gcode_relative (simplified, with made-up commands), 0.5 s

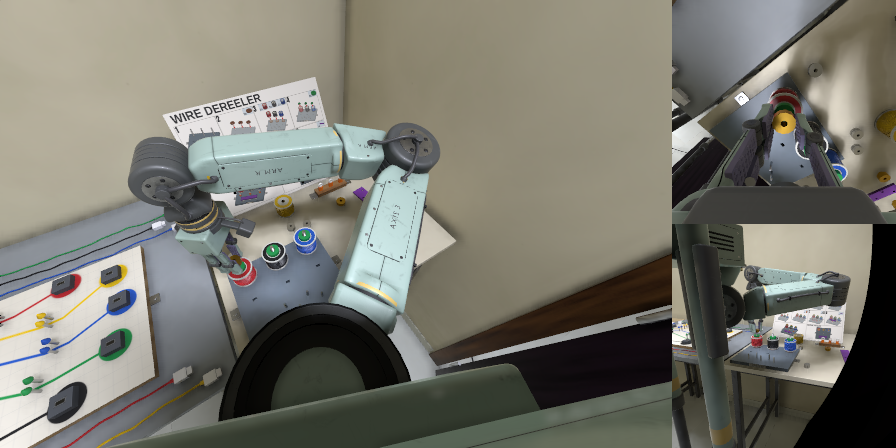R 497 171 889, 0 0 -100, 97 -24 0, 27. Base. Head -10 54. Camera 228 -12 1339, 58 -10 -81, -17 -99 0

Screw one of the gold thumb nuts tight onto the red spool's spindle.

G91 G1 X-0.1 Y0.2 Z-8.3 A0.0 B0.0 C0.0 S21.6
